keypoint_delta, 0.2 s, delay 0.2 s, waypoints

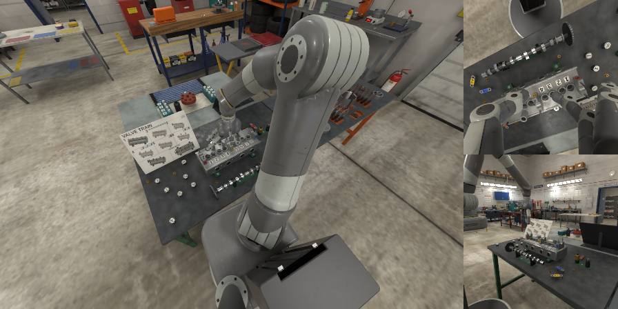R -13 641 524, 1 100 0, -100 1 -9, 42, tips 0 -34 176, 30 115 165, 0 31 178, -30 115 165. Base. Head -26 55. Camera 959, 0 82 58, 100 0 0

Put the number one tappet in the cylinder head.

R400561485498501491498499510t500500500i500505495m500500500r500505495 B500500500 E505502
